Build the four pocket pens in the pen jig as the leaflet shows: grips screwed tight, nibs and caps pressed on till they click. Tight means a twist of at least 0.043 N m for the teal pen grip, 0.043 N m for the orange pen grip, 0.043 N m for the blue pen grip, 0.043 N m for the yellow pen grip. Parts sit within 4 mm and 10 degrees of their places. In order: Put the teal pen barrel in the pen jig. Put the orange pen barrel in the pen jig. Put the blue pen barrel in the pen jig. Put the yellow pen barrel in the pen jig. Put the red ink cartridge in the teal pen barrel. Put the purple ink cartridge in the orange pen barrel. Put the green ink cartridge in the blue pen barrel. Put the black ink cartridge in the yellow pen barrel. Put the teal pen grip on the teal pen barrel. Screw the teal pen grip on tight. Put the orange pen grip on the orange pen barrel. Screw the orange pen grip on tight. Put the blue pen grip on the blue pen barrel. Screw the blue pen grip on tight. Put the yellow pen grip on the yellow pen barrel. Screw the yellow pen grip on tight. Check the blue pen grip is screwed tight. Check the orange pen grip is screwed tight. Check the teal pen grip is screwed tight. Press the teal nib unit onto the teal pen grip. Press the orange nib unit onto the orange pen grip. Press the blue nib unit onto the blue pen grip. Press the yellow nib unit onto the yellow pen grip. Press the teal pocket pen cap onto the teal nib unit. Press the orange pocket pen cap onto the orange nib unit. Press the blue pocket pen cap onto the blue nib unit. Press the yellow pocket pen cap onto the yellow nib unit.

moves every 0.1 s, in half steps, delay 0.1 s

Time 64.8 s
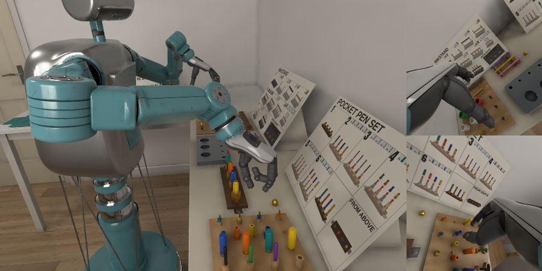C524 R525588366500600500589500454009t515530624i515564625m506543574e440526339 L494566532500600500400500497096t515512623i521394624m504394625e449562586

R515516402
R514520420
R510524443
R505526471
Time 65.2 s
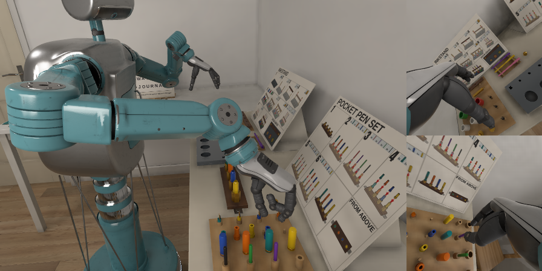C524 R527591347500600500589500453009t515530624i515564625m506543574e437528338 L494566532500600500400500497096t515512623i521394624m504394625e449562586

R502526489
R501516498
R500506500
hold
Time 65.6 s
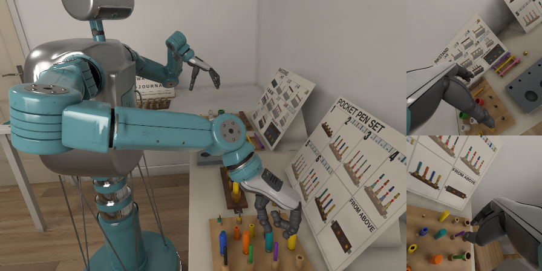C524 R528596345500600500589500453009t515530624i515564625m506543574e437528338 L494566532500600500400500497096t515512623i521394624m504394625e449562586

hold
R500512500
R500524500
R500530500
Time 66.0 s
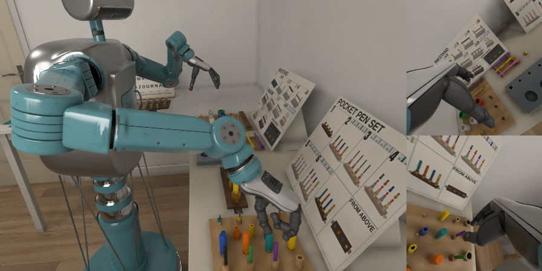C524 R528598345500600500588500453009t515530624i515564625m506543574e438529338 L494566532500600500400500497096t515512623i521394624m504394625e449562586

R499532502t500501500i500498500
R499530502t500504500i500496500
R500524500
Ri500496500
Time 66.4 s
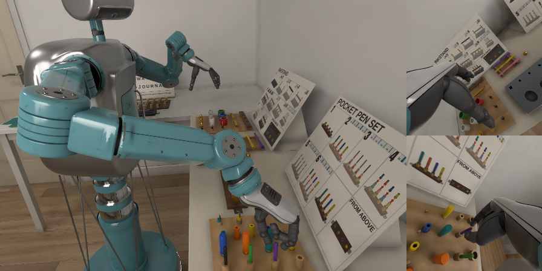C524 R528604345500600500588500453005t516533624i516561625m506543574e439530339 L494566532500600500400500497096t515512623i521394624m504394625e449562586

R500504500t499503500i500496500
Rt499503500i500496500
R500500500t500503500i501496500
Rt500503500i500495500
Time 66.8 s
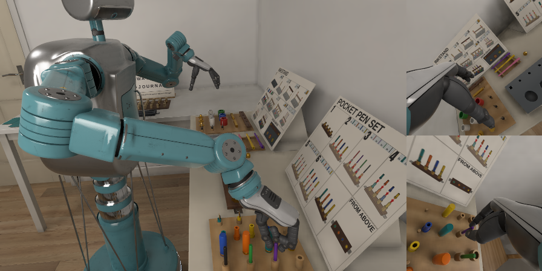C524 R528605345500600500589500453000t515536624i516557625m506543574e439530339 L494566532500600500400500497096t515512623i521394624m504394625e449562586

R500496500t500504500
R500482500t500502499i500497499
R499462502t501507498i501493497m500500498
R499444506t501511496i502489495m500500497
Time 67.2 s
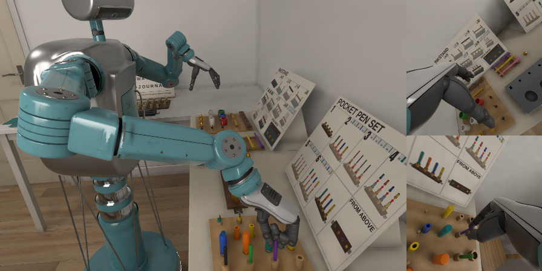C524 R528601345500600500588500453000t515536624i516555625m506543574e438530338 L494566532500600500400500497096t515512623i521394624m504394625e449562586

R497432517i502490496m500500497
R492430542t502512496i502490496m500500497
R487436571m500500497
R483448590m500500497
